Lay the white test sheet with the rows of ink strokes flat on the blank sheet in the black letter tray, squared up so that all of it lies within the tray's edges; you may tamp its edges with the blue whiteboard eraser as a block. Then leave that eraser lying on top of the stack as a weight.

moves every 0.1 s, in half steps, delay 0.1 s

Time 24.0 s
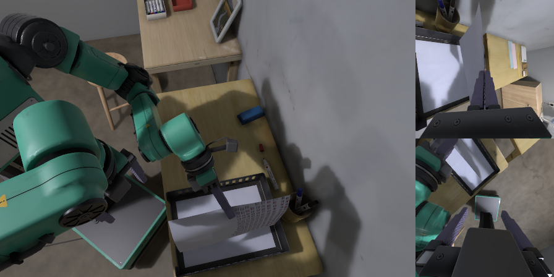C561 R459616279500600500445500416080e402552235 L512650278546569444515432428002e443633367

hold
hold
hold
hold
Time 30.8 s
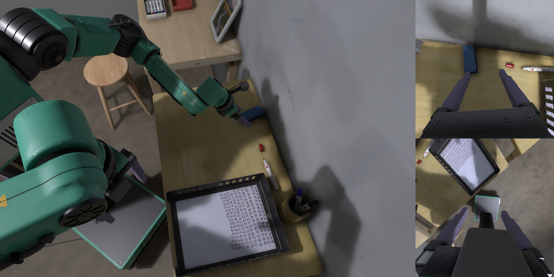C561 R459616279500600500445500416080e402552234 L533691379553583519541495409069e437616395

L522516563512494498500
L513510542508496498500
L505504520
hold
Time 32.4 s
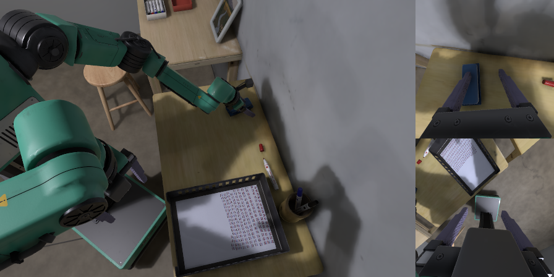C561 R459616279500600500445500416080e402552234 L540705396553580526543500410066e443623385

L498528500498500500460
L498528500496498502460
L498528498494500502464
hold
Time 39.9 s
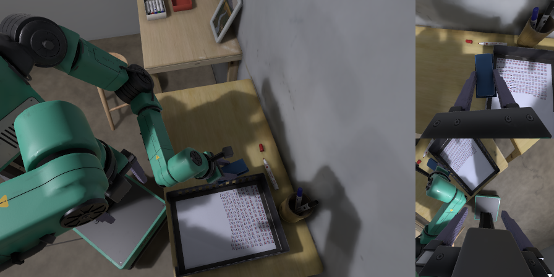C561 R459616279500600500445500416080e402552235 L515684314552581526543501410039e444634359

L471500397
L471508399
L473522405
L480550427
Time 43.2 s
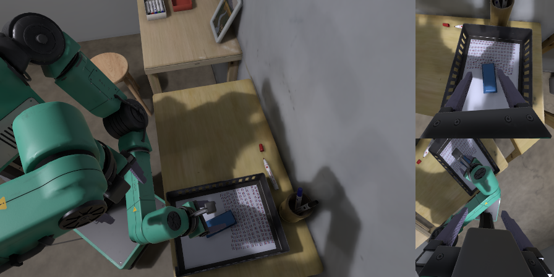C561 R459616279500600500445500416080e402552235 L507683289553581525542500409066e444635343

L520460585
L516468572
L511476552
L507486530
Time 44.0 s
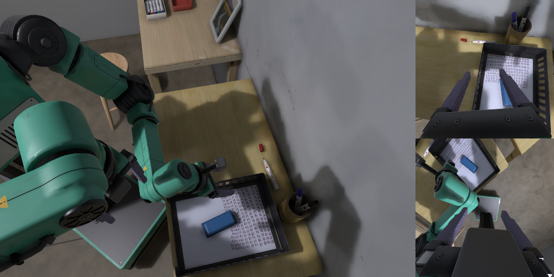C561 R459616279500600500445500416080e402552235 L511674308552582524542500409069e445634357

hold
hold
hold
hold
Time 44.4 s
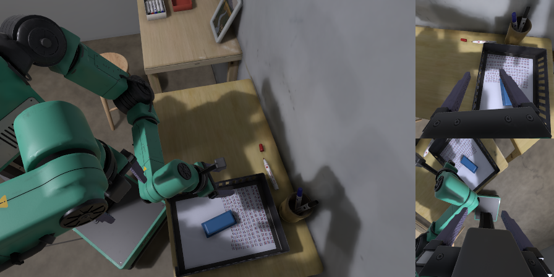C561 R459616279500600500445500416080e402552235 L511674308552582525542500409069e445634357

hold
hold
hold
hold
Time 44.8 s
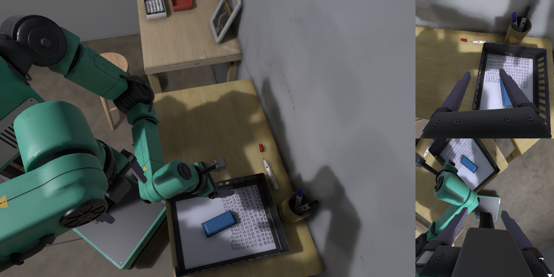C561 R459616279500600500445500416080e402552235 L511674308552582525542500409069e445634357

done
